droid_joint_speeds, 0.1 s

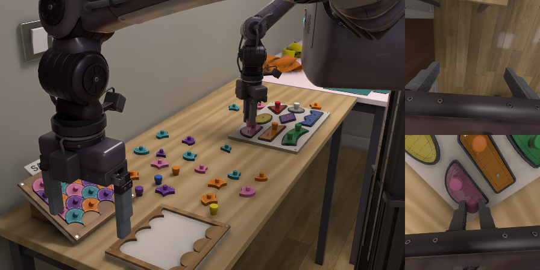R joints 78 102 -120 118 -50 -16 66, 234 -432 60, 0 0 -100, -55 83 0, 19. L joints 128 63 -142 97 -71 14 -173, 463 409 235, 0 0 -100, -93 36 0, 110. Torso joints 842. Base. Camera 251 950 609, 9 -91 -40, -99 -10 1

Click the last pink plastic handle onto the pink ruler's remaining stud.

[-0.08, -0.14, -0.10, -0.11, 0.20, -0.01, 0.00, 1.00, 0.01, 0.01, 0.00, 0.01, 0.00, 0.00, 0.00, 0.00, 0.000, 0.000, 0.000, 0.00]
